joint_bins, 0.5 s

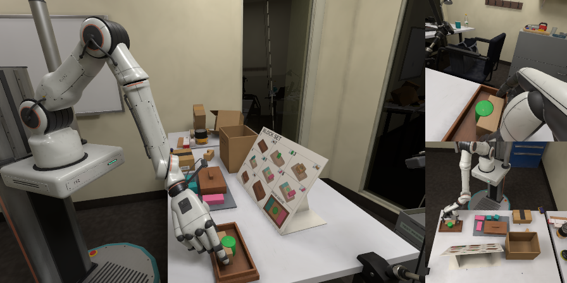R joints -6 47 119 58 -46 36, 677 -16 787, 44 16 -88, 51 -86 10, 67, tips 21 6 177, 21 127 178, 9 61 100, -14 57 88, -30 55 79. Torso joints 578. Camera 836 -483 1295, -32 89 -34, 94 33 -4

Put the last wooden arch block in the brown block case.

122 99 146 126 133 104 143 128 124 128 128 133 128 128 128 130 128 128 132 128 128 130 128
